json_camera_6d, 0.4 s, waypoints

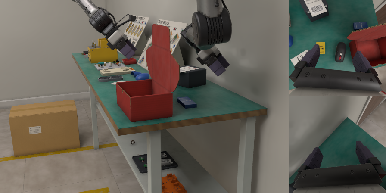R 297 -108 1286, 65 76 -3, -36 27 -89, 94. L -57 -182 1376, 69 70 19, -2 28 -96, 94. Base. Camera 395, -3 -96 -28
{"right": {"position": [0.297, -0.108, 1.286], "rotation": [0.672, -0.586, -0.452, -0.359, 0.275, -0.892], "gripper": 0.094}, "left": {"position": [-0.057, -0.182, 1.376], "rotation": [0.725, -0.656, -0.210, -0.021, 0.285, -0.958], "gripper": 0.094}, "base": [0.000, 0.000, 0.000]}

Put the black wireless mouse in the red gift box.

{"right": {"position": [0.297, -0.108, 1.286], "rotation": [0.672, -0.587, -0.452, -0.359, 0.275, -0.892], "gripper": 0.094}, "left": {"position": [-0.019, -0.089, 1.371], "rotation": [0.751, -0.641, -0.157, -0.018, 0.217, -0.976], "gripper": 0.082}, "base": [0.000, 0.000, 0.000]}
